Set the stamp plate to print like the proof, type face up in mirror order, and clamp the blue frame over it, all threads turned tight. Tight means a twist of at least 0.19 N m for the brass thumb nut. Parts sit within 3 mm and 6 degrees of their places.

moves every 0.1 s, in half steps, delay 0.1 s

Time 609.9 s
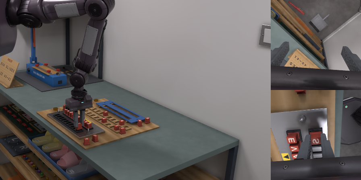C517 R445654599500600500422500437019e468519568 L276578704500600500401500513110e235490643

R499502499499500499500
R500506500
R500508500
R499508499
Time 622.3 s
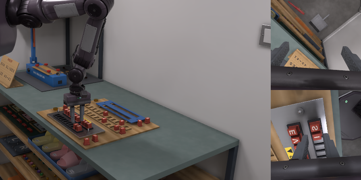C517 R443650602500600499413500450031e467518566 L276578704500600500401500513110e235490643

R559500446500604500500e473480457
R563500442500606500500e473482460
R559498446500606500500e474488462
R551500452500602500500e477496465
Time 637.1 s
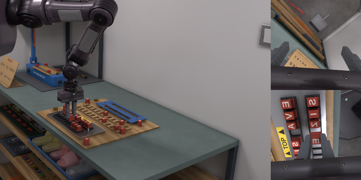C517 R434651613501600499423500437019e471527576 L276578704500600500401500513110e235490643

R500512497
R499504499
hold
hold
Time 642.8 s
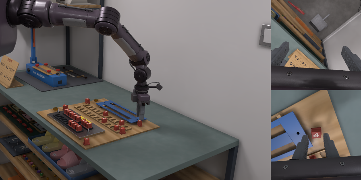C517 R514654631500600501532500405031e474536588 L276578704500600500401500513110e235490643

R499522499499498499500
R499524499
R499518499
R497510497
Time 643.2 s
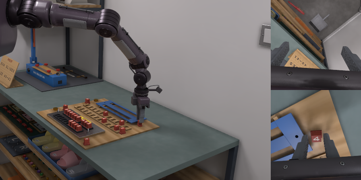C517 R514659631501600500533500406031e474538590 L276578704500600500401500513110e235490643

hold
hold
hold
R499498499500500500469
hold
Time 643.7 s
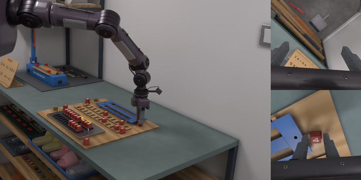C517 R514660630501600500533500406031e474539591 L276578704500600500401500513110e235490643

hold
hold
hold
hold
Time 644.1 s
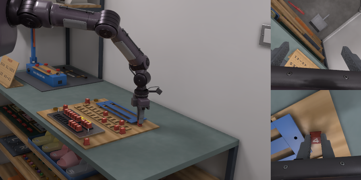C517 R514660630501600500533499406019e474539591 L276578704500600500401500513110e235490643

hold
hold
R499470499
R496444498500502500500
R482436495500508500500
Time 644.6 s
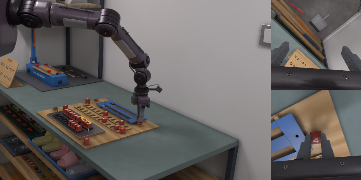C517 R514656631501600500533500406019e474538590 L276578704500600500401500513110e235490643

R462444493500518500500
R434462492500530500500
R406480490500540500500e493474458
R386492486501546501500e490478458
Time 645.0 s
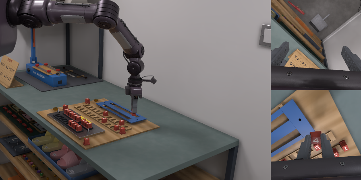C517 R503646629501600500516499401019e473529581 L276578704500600500401500513110e235490643

R376496487501548501500e491482468
R372500485499546501500e493488474
R372498485499546501500
R372498485501546501500
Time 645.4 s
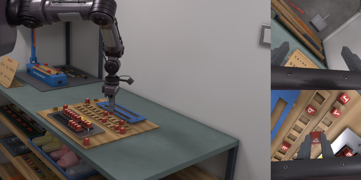C517 R476645627501600500480500402019e470525573 L276578704500600500401500513110e235490643

R371500483501546501500
R372500485500548500500
R375500485500548500500
R383500486501546501500
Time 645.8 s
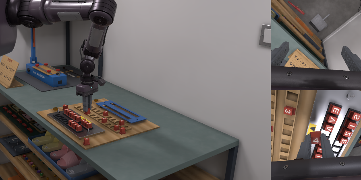C517 R448645624501600500447500415019e470525573 L276578704500600500401500513110e235490643

R396500488501544501500
R425506491499536501500
R457514493499524501500
R479524494
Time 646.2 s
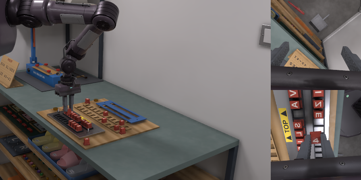C517 R428646622501600499424500435019e473531581 L276578704500600500401500513110e235490643

R495530497
R500528497
R500524497
R500514500
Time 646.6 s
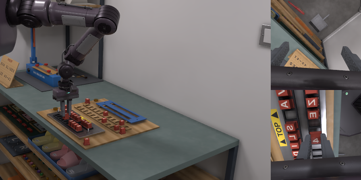C517 R426652621500600499423500437019e473535585 L276578704500600500401500513110e235490643

hold
hold
R500498497
R500498497500502500500
hold
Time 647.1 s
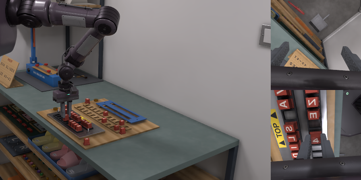C517 R427654622500600500423500437019e473536586 L276578704500600500401500513110e235490643

R500500497
R500504497
R500508497
R500508497
